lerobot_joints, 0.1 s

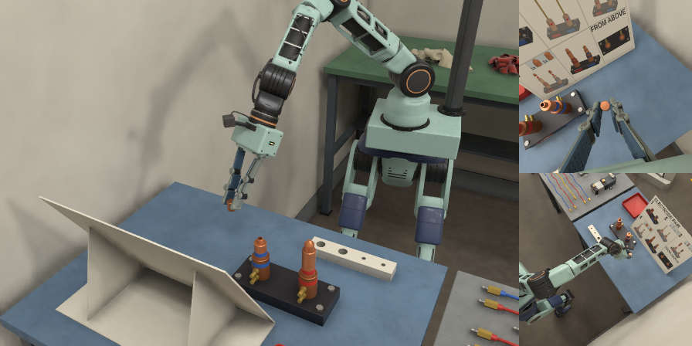R joints 62 46 55 86 -59 43 -142, 640 -323 140, 44 -24 -86, -47 -88 0, 19. Torso joints 324. Camera 1476 60 772, -80 -30 -53, -34 94 -3
{"j1.pos": 62.3, "j2.pos": 45.8, "j3.pos": 54.6, "j4.pos": 86.2, "j5.pos": -58.7, "j6.pos": 42.6, "j7.pos": -141.7, "grip.pos": 13, "t1.pos": 324.0}

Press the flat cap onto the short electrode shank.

{"j1.pos": 57.4, "j2.pos": 47.2, "j3.pos": 55.7, "j4.pos": 82.0, "j5.pos": -58.2, "j6.pos": 44.9, "j7.pos": -144.1, "grip.pos": 0, "t1.pos": 324.0}
